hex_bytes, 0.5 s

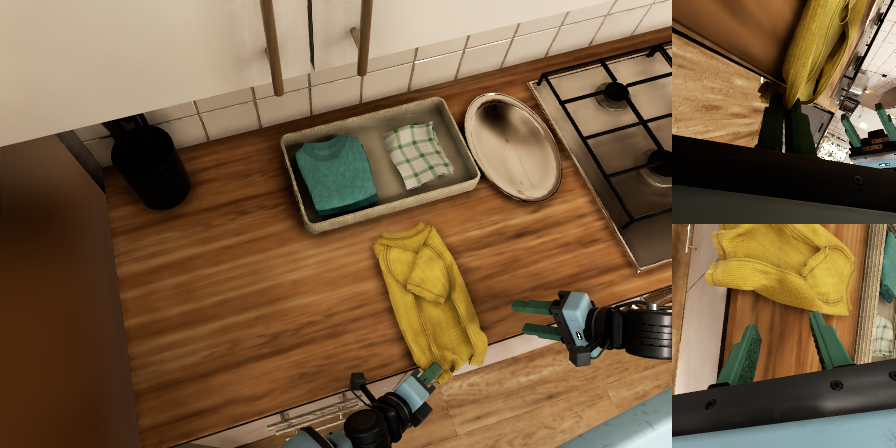R 352 940 247, -66 69 30, -48 -69 54, 49. L 191 1022 165, 64 49 59, 35 -87 33, 5. Base. Camera 1944, 0 91 42, 100 -1 0

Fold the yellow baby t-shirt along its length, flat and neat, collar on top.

86F90E90B9AF624B49971800800800800800800FA8800800800
